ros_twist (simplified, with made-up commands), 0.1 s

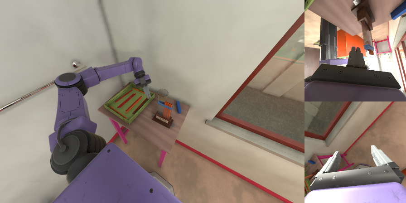R 299 -479 293, 58 -6 -81, -46 -84 -27, 94. L 457 310 208, -31 -68 -66, 78 -58 23, 2. Base. Head 35 49. Camera 114 45 658, 54 38 -75, 57 -82 0

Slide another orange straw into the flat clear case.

right_twist: {linear: {x: 0.000, y: 0.000, z: 0.000}, angular: {x: 0.00, y: 0.00, z: 0.00}}
right_gripper: {position: 0.094}
left_twist: {linear: {x: -0.040, y: 0.095, z: -0.057}, angular: {x: 0.35, y: -0.48, z: -0.34}}
left_gripper: {position: 0.006}
cmd_vel: {linear: {x: 0.000, y: 0.000}, angular: {z: 0.00}}
head: {pan: 0.00, tilt: 0.00}
